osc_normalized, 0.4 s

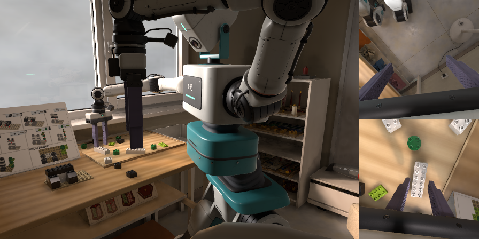R 468 -528 55, 0 1 -100, 79 62 0, 44. L 355 260 316, 0 0 -100, 0 100 0, 128. Base. Camera 393 811 467, -24 -95 -22, -97 25 0

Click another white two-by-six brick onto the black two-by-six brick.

[-0.001, -0.003, -0.005, 0.000, 0.000, 0.000, 0.32, 0.000, 0.000, 0.000, 0.000, 0.000, 0.000, -1.00, 0.000, 0.000, 0.000]
